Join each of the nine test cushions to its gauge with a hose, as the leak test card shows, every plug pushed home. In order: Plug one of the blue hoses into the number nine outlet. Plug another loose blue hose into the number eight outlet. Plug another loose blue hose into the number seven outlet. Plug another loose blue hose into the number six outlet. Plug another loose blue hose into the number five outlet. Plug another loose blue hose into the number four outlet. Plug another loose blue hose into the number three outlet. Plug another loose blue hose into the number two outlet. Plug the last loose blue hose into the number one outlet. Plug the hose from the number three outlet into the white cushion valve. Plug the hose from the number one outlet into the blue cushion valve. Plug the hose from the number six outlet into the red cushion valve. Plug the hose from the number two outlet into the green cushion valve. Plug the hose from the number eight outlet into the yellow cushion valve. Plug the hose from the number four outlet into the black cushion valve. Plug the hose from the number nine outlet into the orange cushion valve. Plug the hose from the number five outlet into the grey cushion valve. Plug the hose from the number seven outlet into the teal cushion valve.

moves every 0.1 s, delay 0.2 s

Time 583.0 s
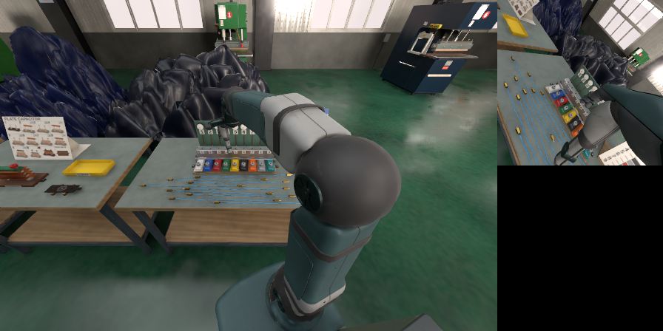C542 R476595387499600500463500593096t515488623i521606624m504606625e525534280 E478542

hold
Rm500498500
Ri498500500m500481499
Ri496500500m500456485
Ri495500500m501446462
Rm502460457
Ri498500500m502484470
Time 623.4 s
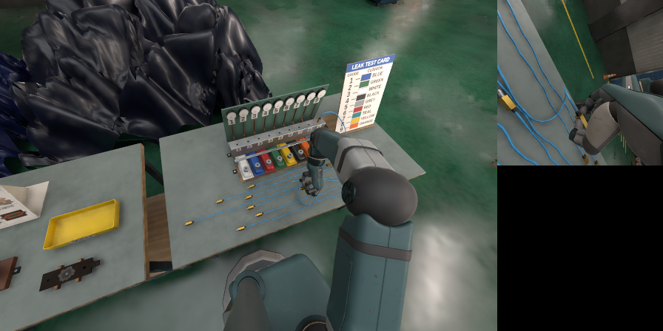C560 R558668318460591493537509407002t519536606i518560606m506545562e553567273 E570560

hold
R502494506507497501500
R504489512514494502500
R505486515518493502500t501510495
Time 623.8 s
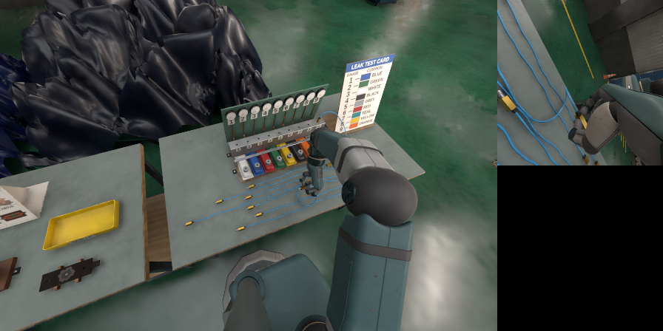C560 R558668318460591493537510408002t519535607i518560606m506545562e553566272 E570560

R505487516518492502500t500509495i501493497
R505488517518492501500t501511494i502491496
R505488518517492500500t501513493i502489495
R505488518517492500500t501515491i502487493
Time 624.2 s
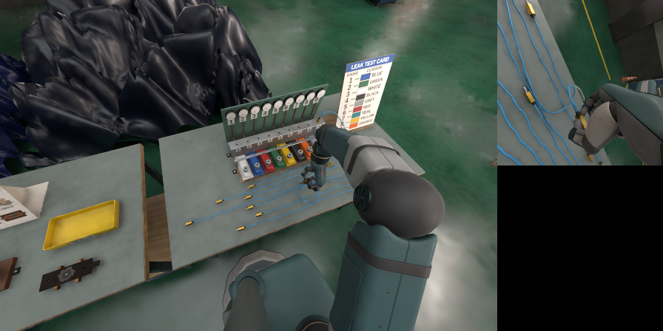C560 R560663325456589511546533418002t519536606i518560606m506545562e553557266 E570560

R505490519517491499500t501514492i502488494
R505491519517491499500t501511494i502491496
R505491520517491498500t501513493i502490495
R505492522517491497500t501515491i502488493
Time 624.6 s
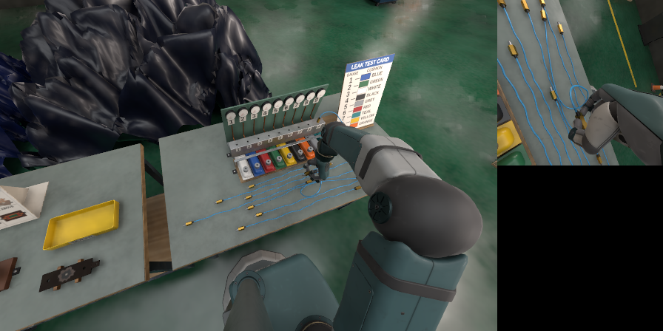C560 R562658335454584529556553437002t519536606i518560606m506545562e553552261 E570560

R506493523517491497500t502517490i503486492
R506494523517491496500t502519489i504484491
R507495524517491496500t502519488i504484490
R507496525517492495500i504483490
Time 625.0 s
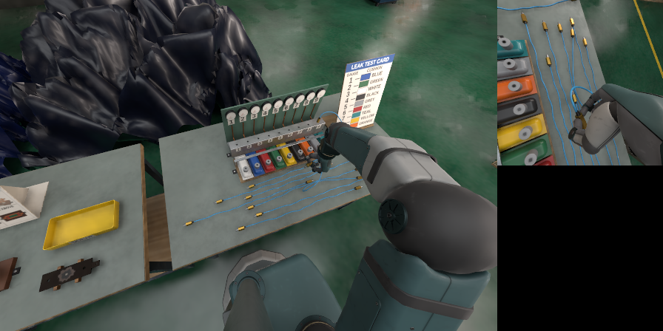C560 R565654345452577542566563459001t520536606i518560606m506545562e553549258 E570560

R507497527517492494500t501519488
R507499528516492494500
R508499528516492493500
R508499528516492493500
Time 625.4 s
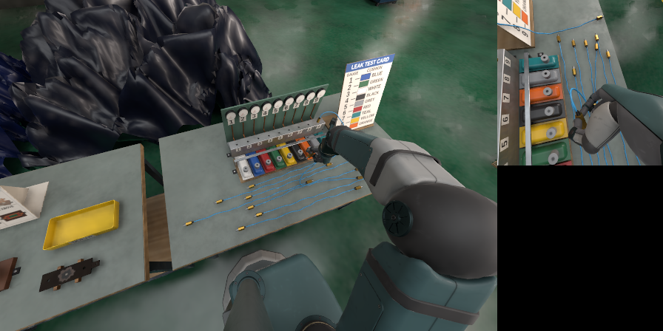C560 R567653355452571552574564480001t520536606i518560606m506545562e554550258 E570560

R508500528516492492500
R508500528516492491500
R508500529516492491500
R508499529516493491500
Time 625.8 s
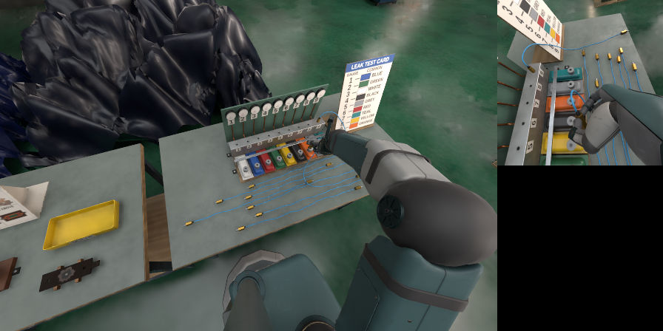C560 R570652369452563562582556506001t520536606i518560606m506545562e555553262 E570560

R508500528516494490500
R508500528516494490500
R508500528515494489500
R508500529515494489500
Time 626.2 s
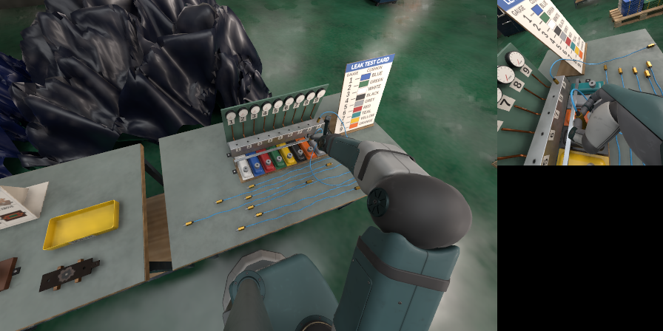C560 R573652379454555569587543524001t520536606i518560606m506545562e556559267 E570560

R508500529515495489500
R508500529515496489500
R508501529515496488500
R508502529515496488500
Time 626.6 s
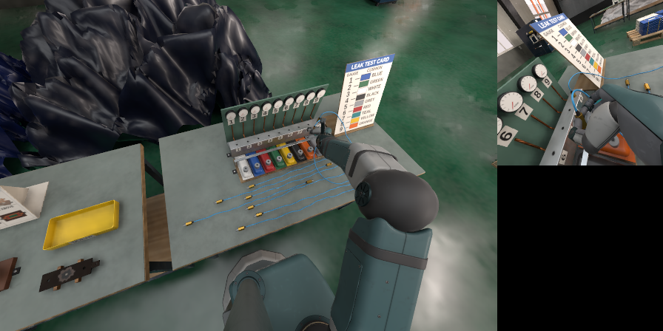C560 R576651393456547577590520539001t520536606i518560606m506545562e558568273 E570560

R508505531515497488500
R508512533513498489500
R508520534511498491500
R507526531507499494500
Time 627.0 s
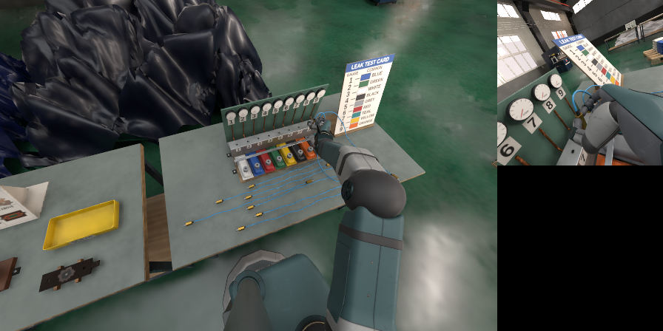C560 R579652405459539583589498545001t520536606i518560606m506545562e560584280 E570560

R506528525
R505519514
R503508504
hold
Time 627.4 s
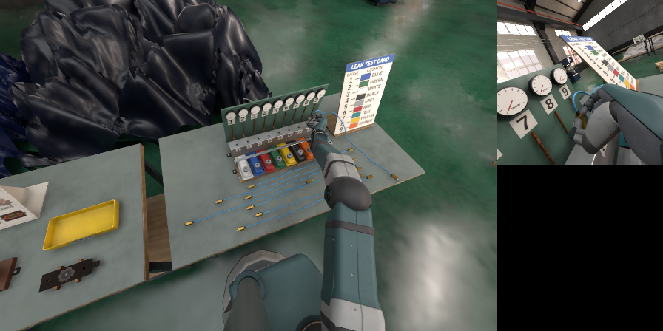C560 R581661417461535585588488546001t520536606i518560606m506545562e561605285 E570560

R501500499501500500500t500516490i503486493
Rt500512493i502490496m500500499
Rt499509495i501493497
R500500500
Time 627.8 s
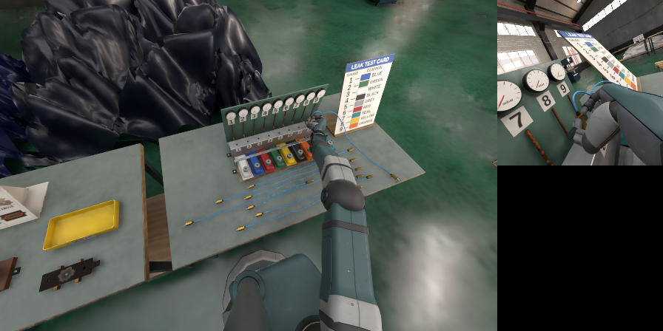C560 R582662417461535585588488546001t519536606i518560606m506545562e561606285 E570560

Rm500500501
R500503500
R500507499501500499500
R500509499501500498500
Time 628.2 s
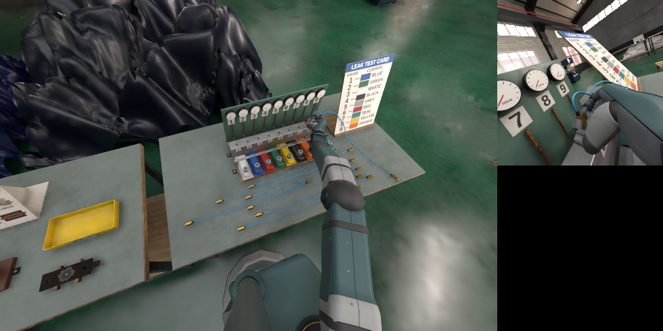C560 R582662417461535585588488545002t518536606i518560606m506545562e561606285 E570560

R500509500
R500506500
R500505500
R500505499
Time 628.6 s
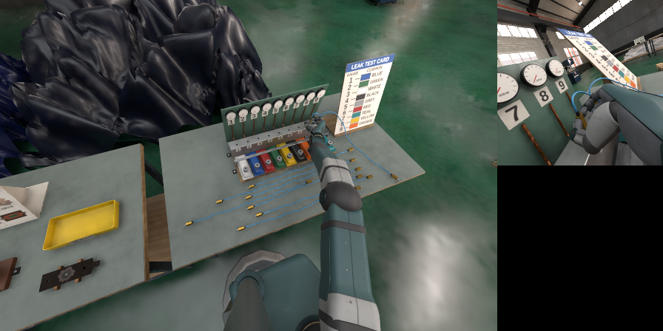C560 R582666417461534585588486546002t518536606i518560606m506545562e561609285 E570560

R500504500500500500500i502491496
R500503500t501512493i502489495
Rt501514491i502487494
Rt501516490i503486493
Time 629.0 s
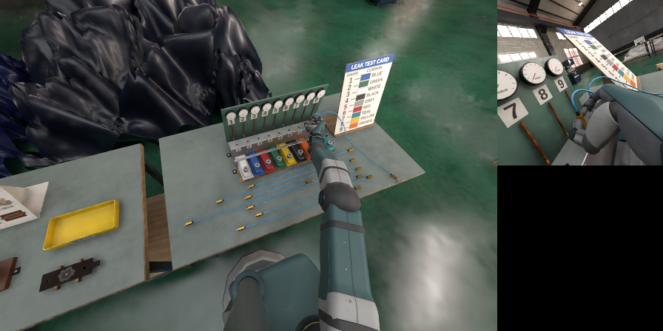C560 R582667418461534586588486546002t519536606i519560606m506545562e561610285 E570560

Rt501518489i503484492
R500504500500500499500t502520487i504483490
R500507500502499497500
R499510500502499496500t501519487
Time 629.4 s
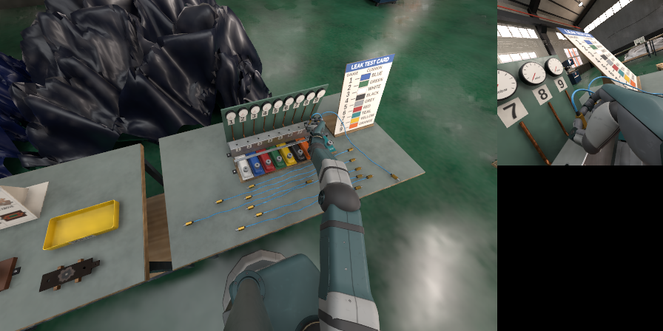C560 R582667417461534586588485546001t519537606i519560606m506545562e561611285 E570560

R499512500501499496500
R499513499501500497500
R500516499
R500516500500500499500
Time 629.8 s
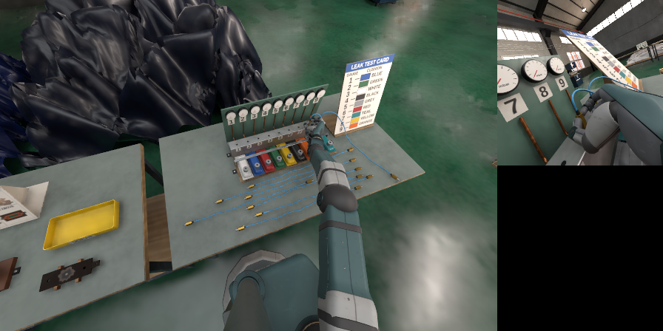C560 R582668418462534586586479546000t521537605i518560606m506545562e561615285 E570560

Rt498517490i504482490
Rt499517489
hold
hold
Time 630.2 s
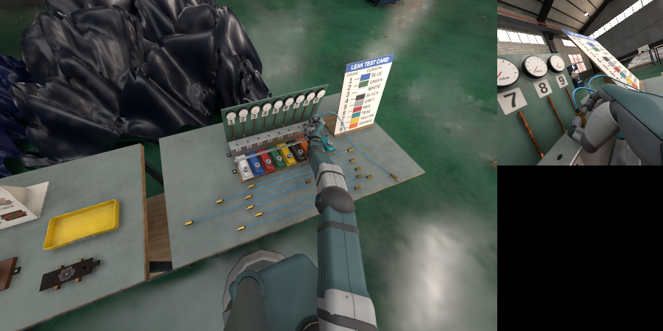C560 R582670418463533587586477546000t522538605i518560606m506545562e561617285 E570560

R500505499
R500500499t499513493i503486493
Rt499505498i501495498
R500500500t500499500i500501500
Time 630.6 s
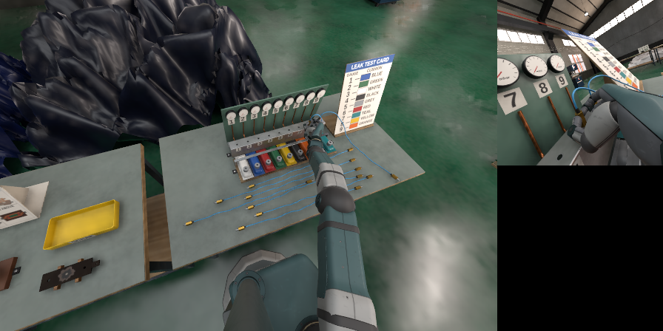C560 R582670418463534586586477546000t522538605i518560607m506545562e561616285 E570560

Rt500497500i499503500
Rt500495499i499504499
hold
Rt500498500i500501500
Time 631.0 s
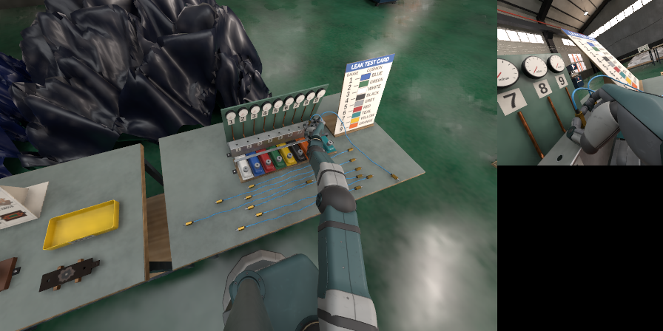C560 R582670417463534586586478546005t522534605i518563607m506545562e561615285 E570560

Rt498497501i500501501m500499505
R501499497t497496502m500498507
R506495487500501500500t496496502m500498507
R511489475500502501500t497498501m500500506
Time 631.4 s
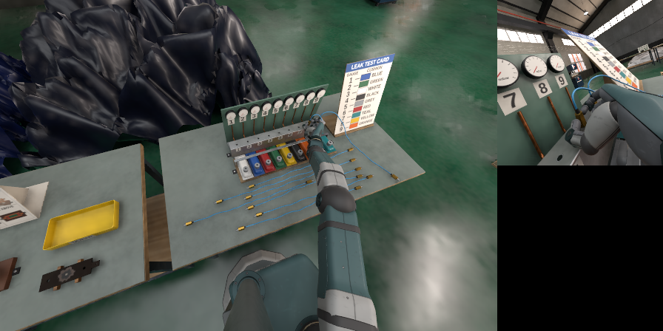C560 R582670416463534587586478546010t520530606i518565607m506544568e561615285 E570560

R511477466498503502500t498499500m500500504
R509469464496503504500
R502471467492503508500m500500502
R496481470488502511500
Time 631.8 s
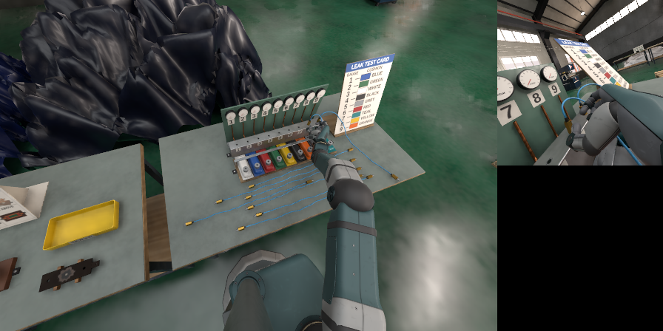C560 R587660403465535587589483543011t518528606i518566607m506543573e563594282 E570560

R492488474486502513500t500503499i500498499m500501500
R490492477486503514500t499500500i499500500m500500501
R489494478486503514500t500503499i500497499m500500499
R489495478485503513500t500506498i501494498m500500497
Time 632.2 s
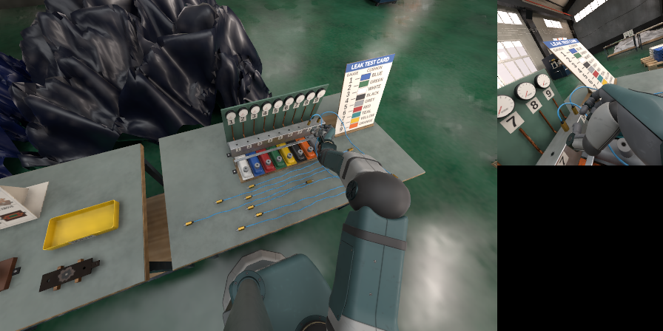C560 R584656393461543582591504541010t518529606i518565607m506544574e562575276 E570560

R490496479485504512500t501508497i501493497m500500497
R490496479486504512500t500498501i500502501m500500502
R490497478485505512500m500500502
R490498478485505511500m500500502
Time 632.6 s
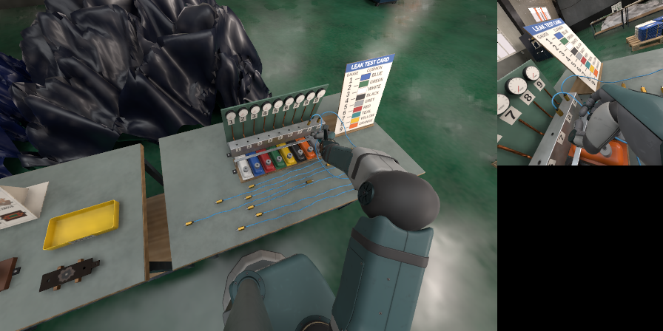C560 R580655384457551575590528532002t518535604i518560605m506543572e559564270 E570560

R490498478485506511500m500500501
R490499478485506511500
R490499478485506510500
R490501478485506509500
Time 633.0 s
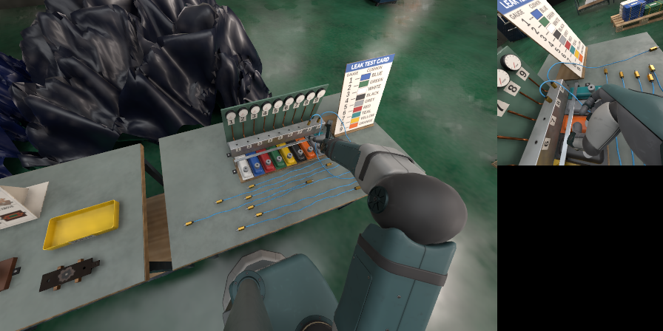C560 R575655373454560566585550514009t518530606i518564607m506543574e557557265 E570560

R490501478484507509500
R490501478484508509500
R490501479484508508500
R489502479484508507500
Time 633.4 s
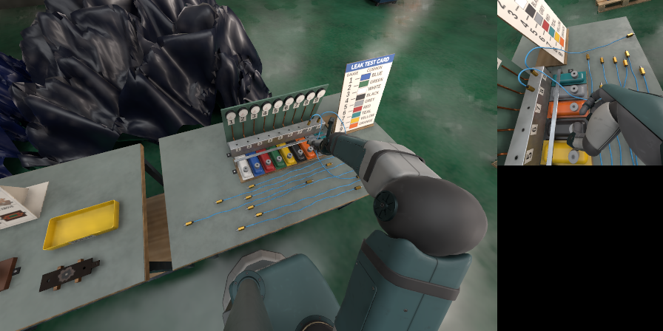C560 R571656364453567557579561493009t518530606i518564607m506543574e556554262 E570560

R489502479484508507500
R490502479483508506500
R490502478483508506500
R490503479483508505500
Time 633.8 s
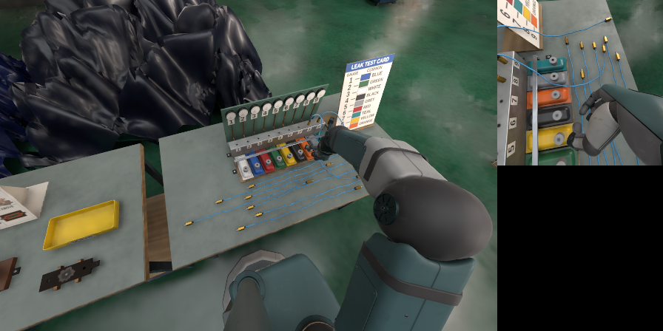C560 R567657355452573548571565473009t518530606i518564607m506543574e554553262 E570560

R490504479483508504500
R490505479483508504500
R489507478483508503500
R489509478483508502500
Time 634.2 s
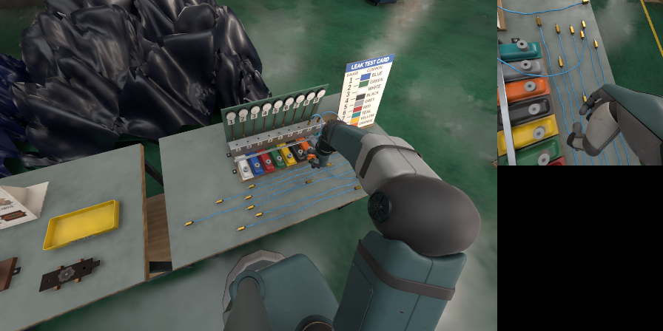C560 R563658346452580536563559450009t518530606i518564607m506543574e553555263 E570560

R490510478482508501500
R490512479482508501500
R490515479482507500500
R489518479482507499500
